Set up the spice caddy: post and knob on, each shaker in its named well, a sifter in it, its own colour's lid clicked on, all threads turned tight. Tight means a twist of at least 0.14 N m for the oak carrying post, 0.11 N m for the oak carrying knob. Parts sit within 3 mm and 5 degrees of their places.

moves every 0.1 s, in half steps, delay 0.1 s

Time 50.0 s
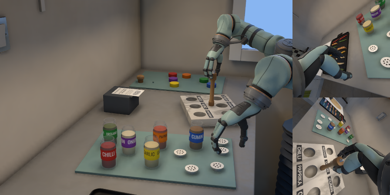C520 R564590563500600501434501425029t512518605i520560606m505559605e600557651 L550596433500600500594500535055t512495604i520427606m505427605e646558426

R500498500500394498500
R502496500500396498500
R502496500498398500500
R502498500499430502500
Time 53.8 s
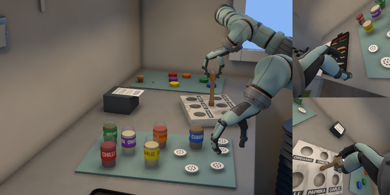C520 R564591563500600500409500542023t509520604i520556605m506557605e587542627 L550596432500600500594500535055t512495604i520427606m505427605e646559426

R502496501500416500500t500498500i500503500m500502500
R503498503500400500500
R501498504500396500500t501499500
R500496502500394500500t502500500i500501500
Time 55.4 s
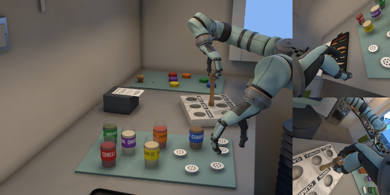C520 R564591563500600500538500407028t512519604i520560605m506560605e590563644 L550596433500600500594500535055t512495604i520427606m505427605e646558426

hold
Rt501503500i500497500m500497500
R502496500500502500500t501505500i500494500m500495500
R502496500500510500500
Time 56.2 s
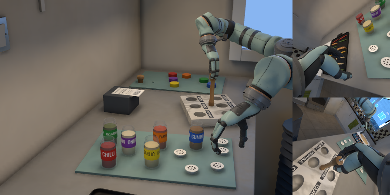C520 R564591563500600501494501400022t512521604i520556606m506555605e595561648 L550596433500600500594500535055t512495604i520427606m505427605e646558426

R502496500498604500500t503517495i499492498m499494498
R503496497500604500500i499491498
R503496497500606500500t504516495
R501496498500606502500
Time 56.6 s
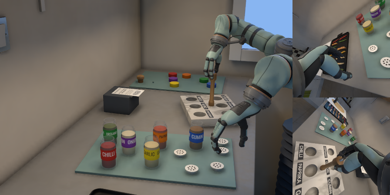C520 R564591563501600500425501434019t510523604i520555605m505554604e600556651 L550596433500600500594500535055t512495604i520427606m505427605e646558426

R501496496500606502500t505516495
R501496496500606502500
R501496496502606501500
R501494496502598501500t507517496
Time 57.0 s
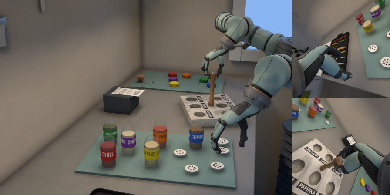C520 R564591563501600499400501508019t510522604i521555605m505553604e590552639 L550596433500600500594500535055t512495604i520427606m505427605e646558426

R499494496503562503500
hold
hold
hold
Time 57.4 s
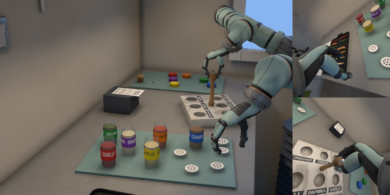C520 R564591563500600500410500543019t509522604i520554605m504554605e587543628 L550596433500600500594500535055t512495604i520427606m505427605e646558426

R502498500500500500500
Rt508518495
hold
hold
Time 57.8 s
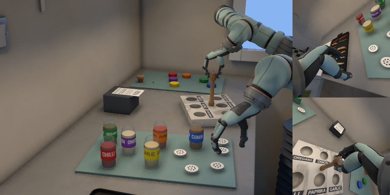C520 R564591563500600499410500543019t510522604i521555605m504554605e587543628 L550596433500600500594500535055t512495604i520427606m505427605e646558426

R499496496t506515496i498493498
R497496495502498500500t502506499i499497499m500498499
Rt499500500i500501500m500501500e500492494
R499496496500490502500t500499500
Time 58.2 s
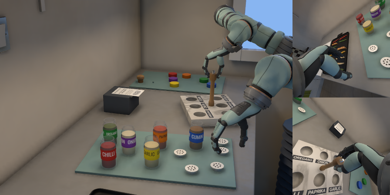C520 R564591563500600500410500543020t511522605i520555605m504554605e587543628 L550596433500600500594500535055t512495604i520427606m505427605e646558426

R501496498500454500500t501499500i501502500m500502500
R502498500500416498500t501499500i500503500m500502500
R503496503500398500500t501498500i500504500m500502500
R503496505500394502500t500498499m500502500
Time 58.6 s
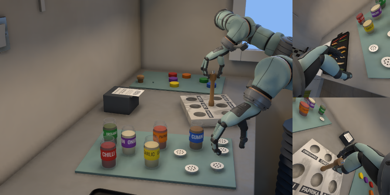C520 R564591562501600500401501511025t511519605i521557605m504557605e589548635 L550597432500600500594500535055t512495604i520427606m505427605e646558426

R503496503500394500500m500501500
R500496500498394500500t501500500m500501500
R500496498498394500500t501501500m501501500
R500496500498396500500
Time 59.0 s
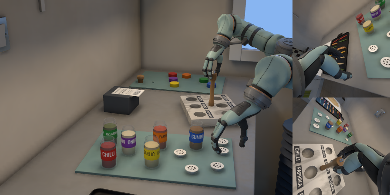C520 R564591563500600501430501429029t511517604i520560605m504558605e599555650 L550596433500600500594500535055t512495604i520427606m505427605e646558426

R500498500498396499500t501501500
R500498500500394498500
R502496500500394500500
R504498499498402500500
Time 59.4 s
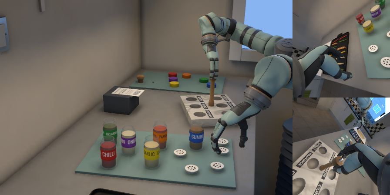C520 R564591563501600500501500400028t512518604i520560605m505559605e597559650 L550596433500600500594500535055t512495604i520427606m505427605e646558426

R504498499498438500500
hold
hold
hold
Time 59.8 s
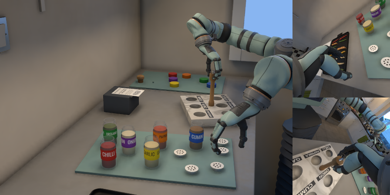C520 R564591563501600499538499407028t512519604i520560605m505559605e590564644 L550596432500600500594500535055t512495604i520427606m505427605e646558426

R502496500
hold
Rt501505500i500494500m500496500
R502498500500502500500
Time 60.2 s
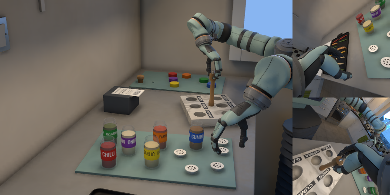C520 R564591563500600499538499407028t512519604i520560605m505559605e590564644 L550596433500600500594500535055t512495604i520427606m505427605e646558426

R502496500500528502500i500494500m500496500
R502496501502568501500t500499500i499499499m500496500
R504496501500596500500t501506499i499495499m500498500
R504496501498604500500t502518495i498490497m500494497
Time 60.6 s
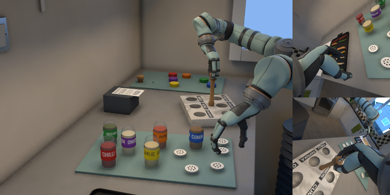C520 R564591563500600501504501400022t512520605i521556606m505554605e594562647 L550596433500600500594500535055t512495604i520427606m505427605e646558426

R502498501500604500500t504528490i498485496m499490495
R502498500500604500500t505529488i498485494m499489494
R503496497500606500500t506529488i497484494m499488495
R503496497499606502500
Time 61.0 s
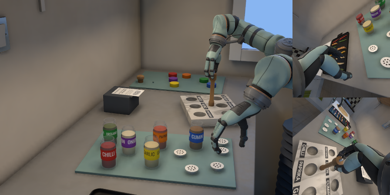C520 R564591563501600501432501427018t510523604i521555605m505553604e600556651 L550596433500600500594500535055t512495604i520427606m505427605e646558426

R501496496500606502500
R501496496500606500500t508529488
R501496496500606502500e452452417
R501496496502604501500
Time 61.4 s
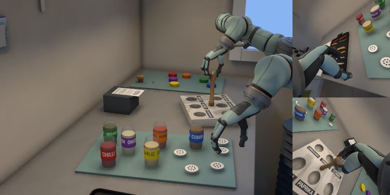C520 R564591563501600499400501498018t509523604i520554605m504553604e591553641 L550596433500600500594500535055t512495604i520427606m505427605e646558426

R499496496502580501500
R499496496502540501500
hold
hold
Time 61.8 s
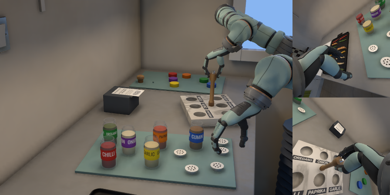C520 R564591563500600500410500544018t508523604i520554605m504553604e587542628 L550596433500600500594500535055t512495604i520427606m505427605e646558426

R502498500500500500500t510529488
hold
hold
hold
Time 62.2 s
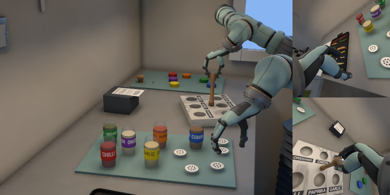C520 R564591563500600499410500544018t509523604i520555605m504553604e587542628 L550596433500600500594500535055t512495604i520427606m505427605e646558426

R499496496502498500500t508525491i498486496m500491496
R497496495t503511497i499494498m500496498
R497496495500496500500t500499500i500501500m500501500
R499496496500490500500t500499500
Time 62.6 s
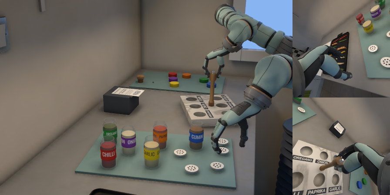C520 R564591563500600500410500543019t509522604i519555605m504553604e587542628 L551596433500600500594500535055t512495604i520427606m505427605e646558426

R499496496502454500500t501499500i500502500m500502500
R501498498502416500500t501499500i500503500m500502500
R502498501500400500500t501498500i500504500m500503500
R503496503498396500500i500502500m500503500
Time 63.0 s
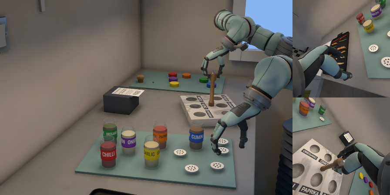C520 R564591562501600500401501511024t509519604i519557605m504556605e589549635 L550596432500600500594500535055t512495604i520427606m505427605e646558426

R503496503498394500500t500499499i500501500m500502500
R500496502500392502500
R500496500498394500500t502500500m501500500
R500498500498394499500m501501500
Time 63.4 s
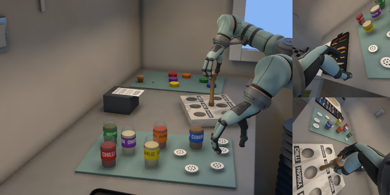C520 R564591563500600501423501437028t509518604i519559605m504558605e598556650 L550596433500600500594500535055t512495604i520427606m505427605e646558426

R500498500498394500500t503501501
R500496500498396500500m501501500
R502496500500396500500
R502498500500402500500
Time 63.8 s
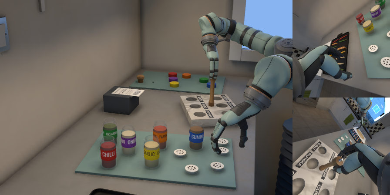C520 R564591563500600500491500400028t512518604i519559605m505559605e597560650 L550596433500600500594500535055t512495604i520427606m505427605e646558426

R502498500500438500500
R504496499500478500500
hold
hold
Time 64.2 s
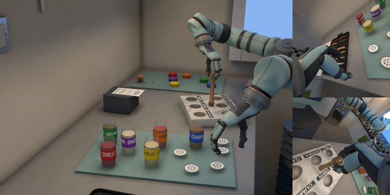C520 R564591563501600499538499407028t512519605i519559605m505559605e590565644 L550596432500600500594500535055t512495604i520427606m505427605e646558426

R502498500
hold
Rt500506500i501495500m500496501
R502498501500502502500
